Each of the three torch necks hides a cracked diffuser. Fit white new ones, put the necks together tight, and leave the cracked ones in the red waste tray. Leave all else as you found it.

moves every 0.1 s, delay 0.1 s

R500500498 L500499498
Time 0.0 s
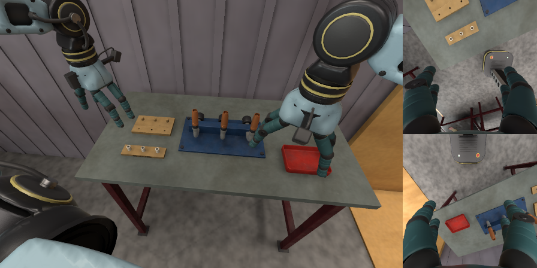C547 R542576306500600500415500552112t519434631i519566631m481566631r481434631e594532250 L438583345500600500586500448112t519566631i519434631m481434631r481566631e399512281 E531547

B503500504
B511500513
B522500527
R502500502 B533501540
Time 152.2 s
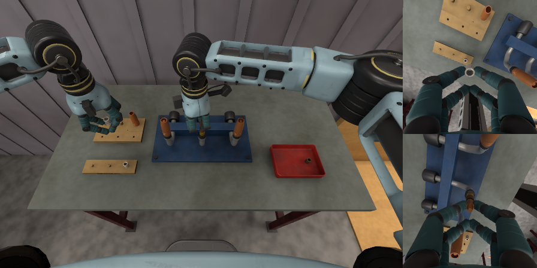C557 R496613329500600500537500407005t518490630i519511631m481504628r481495628e567554301 L439603324500600500593500537010t519513631i519486631m481493629r481507629e382549271 E500557

R511498490500424500500 L513492506i498505498m500499500r500501500
R512499492500424500500 Lt500497499i498505498
R513499495500424500500 Li498504498r500501500
R514499497500424500500 L502499499t500498499i498503499m500498501r500502501
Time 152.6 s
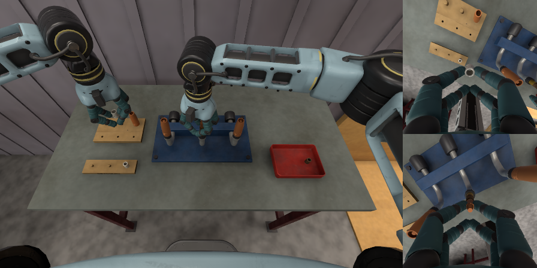C557 R498613326500600500594500465005t518490630i519511631m481504628r481495628e570553301 L443601327500600500593500538011t519513631i519486631m481492629r481508629e386548276 E500557

R514499500500424500500 Li498504499m500499501r500501501
R514499502500424500500 Lt500496499i498508498m500502500r500498500
R513499505500424500500 Lt500495499i498509497m500504499r500496499
R511499507500424500500 Li498508497
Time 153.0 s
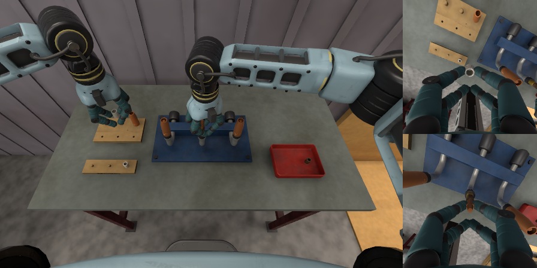C557 R502613326500600500589500546005t519490630i519511631m481504628r481495628e574553300 L443601327500600500593500538011t519513631i519486631m481492629r481508629e386548277 E500557

R510499509500425500500t500522488i500466478r500526483 Lt500496499i498506498m500500499r500500499
R507499510500425500500 Lt500497499i498504498m500498500r500502500
R505499511500425500500 Lt500498499i498503499m500497501
R503499511500429500500 Li499502499r500503501
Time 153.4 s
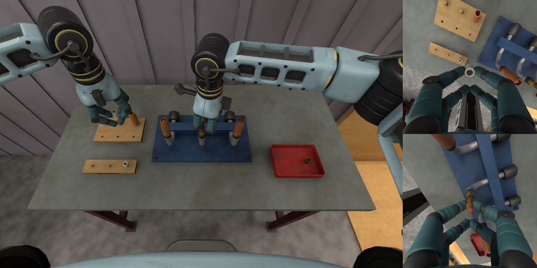C557 R504613329500600500527500596005t519490630i519511631m481504628r481495628e575553300 L443601327500600500593500538011t519513631i519486631m481492629r481508629e386548277 E500557

R501499510500436500500 Li499502499m500497501
R500498507500455500500 Lt500499500i499502500
R500498503 Li499503500
R501495501 Lt500497499i499506498m500502499r500499500
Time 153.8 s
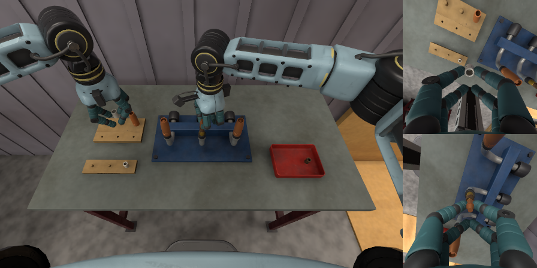C557 R504613332500600500463500593005t519490630i519511631m481504628r481495628e574553300 L443601327500600500593500538012t519513631i519485631m481489630r481510630e385548277 E500557

R501493500 Li499505499
R502494499500499500500 Lt500497499i499504499m500501500
R501496499 Lt500498499i499503499r500501500
R501498498 Li499502499m500498501
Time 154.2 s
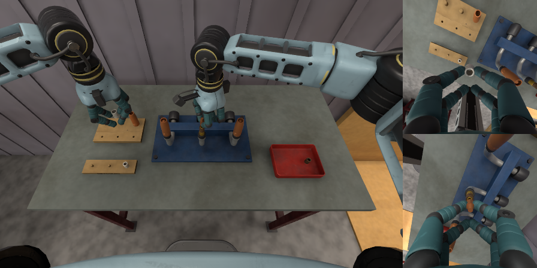C557 R504612333500600500459500591005t519490630i519511631m481504628r481495628e574552300 L443601327500600500593500538011t519513631i519486631m481491630r481510630e385548277 E500557

Li499502499r500502501
Lt500499500i499502499
Lt500498500i499504499m500501500r500499500
Rt500520490m500495498r500505498 Lt500497499i499506498m500502499r500498499
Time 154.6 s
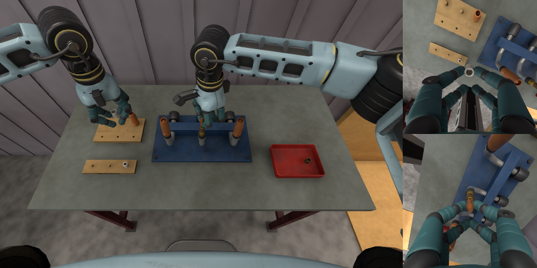C557 R504611333500600500459500591005t519490630i519511631m481504628r481495628e574552300 L443601327500600500593500538012t519513631i519485631m481489630r481511630e385548277 E500557

Rm500513503r500487503 Lt500497499i499504498
Lt500498499i499503499m500501500r500499500
Rm500513502r500487502 Li499503499m500499500r500501500
Rm500512501r500488501 Li499502500m500498501r500502501
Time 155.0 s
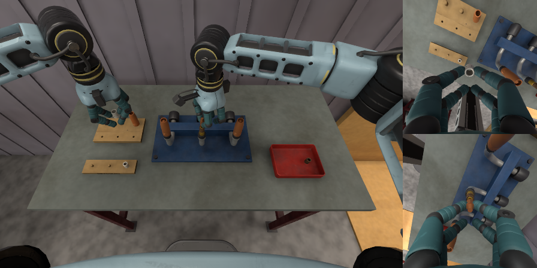C557 R504611333500600500459500591005t518490630i519511631m481514630r481485630e574552300 L443601327500600500593500538012t519513631i519485631m481491630r481510630e385548277 E500557

Lt500499500i499502500
Rr500495500
Li499503499
Li499503499
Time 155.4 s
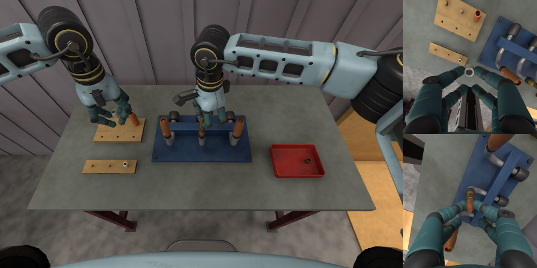C557 R504611333500600500459500591005t518490630i519511631m481523631r481476631e574552300 L443601327500600500593500538012t519514631i519485631m481489630r481511630e385548277 E500557

Li499502499
Li499502499
Li499502499m500499500
hold
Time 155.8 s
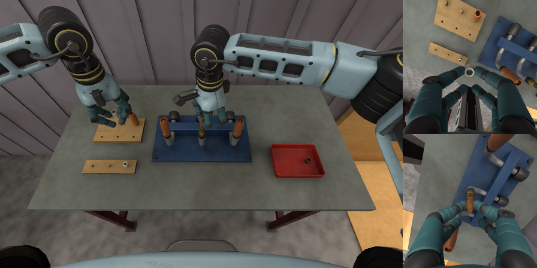C557 R504611333500600500459500591005t518490630i519511631m481523631r481476631e574552300 L443601327500600500593500538012t519514631i519485631m481489630r481511631e385548277 E500557

hold
R496496497 Lr500501500
R491494494500501500500
R482495491500503500500
R476500488500504500500
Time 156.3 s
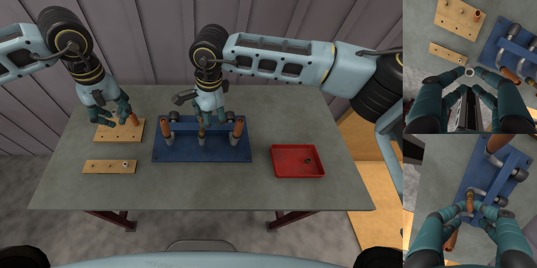C557 R503611332500600500459500591005t518490630i519511631m481523631r481476631e573552300 L443601327500600500593500538012t519514631i519485631m481488630r481512631e385548277 E500557

R478509489
R485517491
R493521495
R498521497
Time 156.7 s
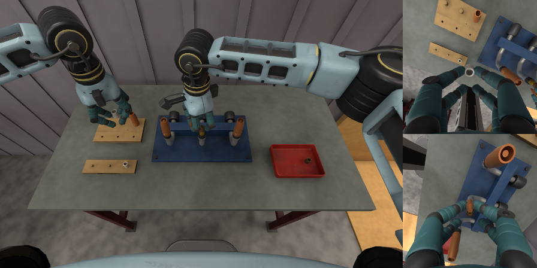C557 R497613329501600500462501593005t518490630i519511631m481523631r481476631e568553301 L443601327500600500593500538012t519514631i519485631m481488630r481512631e386548277 E500557

R500515498
hold
hold
hold
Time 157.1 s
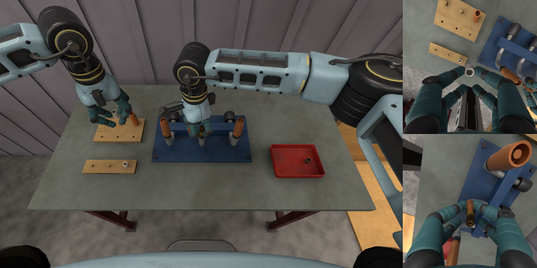C557 R496618329501600500462501593005t518490630i519511631m481523631r481476631e567555301 L443601327500600500593500538012t519514631i519485631m481488630r481512631e385548277 E500557

hold
hold
Rm500490501r500510501
Rm500489500r500511500
Rm500488499r500512499
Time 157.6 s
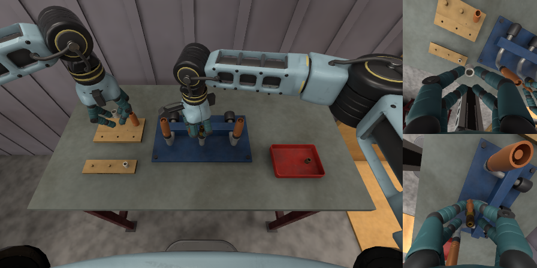C557 R496618329500600500462500593005t518490630i519511631m481520632r481480631e567555301 L443601327500600500593500538012t519514631i519485631m481488630r481512631e385548277 E500557

Rm500487497r500513497
Rm500487497r500511498
Rm500486496r500513497
Rr500513496
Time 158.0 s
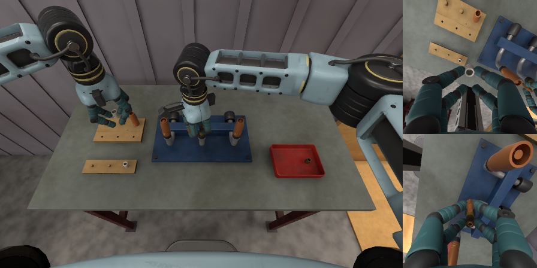C557 R496618329500600500462500593005t518490630i519511631m481513632r481486632e567555301 L443601327500600500593500538012t519514631i519485631m481488630r481512631e385548277 E500557

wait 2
R501491499
R501480499 L503499499
R501464499 L510499499500499500500
R505454499500501500500 L521499499
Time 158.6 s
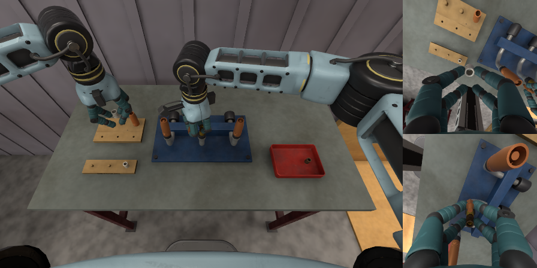C557 R496616329500600500462500593005t518490630i519511631m481513632r481487632e567554301 L443601327500600500593500538012t519514631i519485631m481488630r481512631e386548277 E500557

R519452499500503500500 L538499499501497500500
R538458500500506500500 L553499499501496500500
R556472501500509500500 L564499499501495499500
R569485501500511500500 L570499499500494499500e545496538
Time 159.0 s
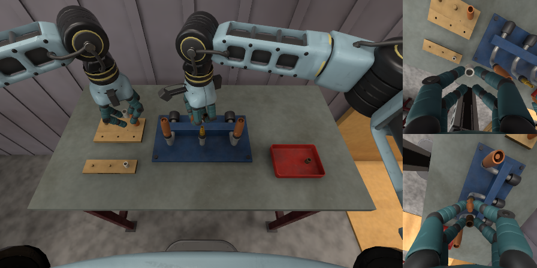C557 R500602329500600500464500593005t518490630i519511631m481513632r481487632e572548301 L453601327500600500592500540012t519514631i519485631m481488630r481512631e391548282 E500557

R575494500500512500500 L572499499500494499500
R577498500500512500500 L571499499501494499500
R577501500499512500500e555500469 L571500498501494499500
R576504499499512500500 L570500498501494499500
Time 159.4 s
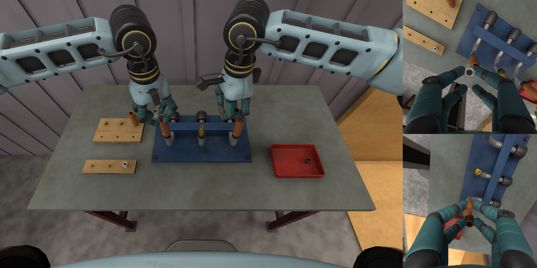C557 R521599329499600501476499597005t518490630i519511631m481513632r481487632e589547294 L474600327500600500589500546012t519514631i519485631m481488630r481512631e404546294 E500557

R574513497499512501500 L568504498501494499500
R571523493499513503500 L562508499501495499500
R566534490499512505500 L546518499501496499500
R561541488499512507500 L528526499
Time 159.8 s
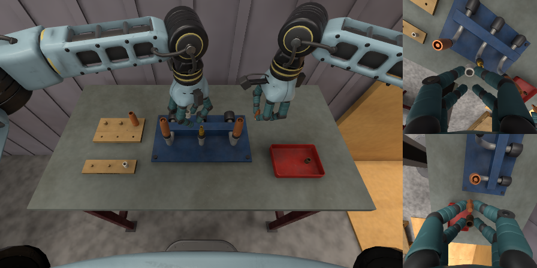C557 R544602329498600500489500599005t518490630i519511631m481513632r481487632e606548282 L495601327500600500586500551012t519514631i519485631m481488630r481512631e423547301 E500557

R557546486499511507500 L513529499
R555548486500511507500 L503528499
R554548486500511507500 L499519499
R554548486501511508500
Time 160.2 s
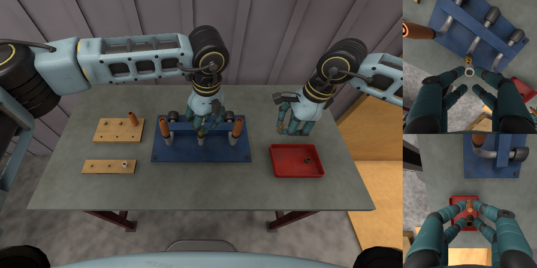C557 R563616325489599500501500600005t518490630i519511631m481513632r481487632e617554267 L502610327500600501585499553012t519514631i519485631m481488630r481512631e429550303 E500557

R550550487501510507500
R544551488501509506500
R529546491 L499500499
R516539495
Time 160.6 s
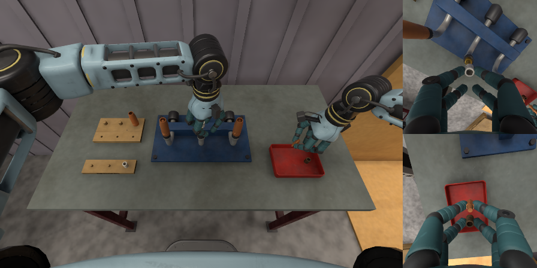C557 R579632322481598502512500599005t518490630i519511631m481513632r481487632e622556255 L502612327501600501585499553012t519514631i519485631m481488630r481512631e429552303 E500557

R505526497
hold
hold
hold
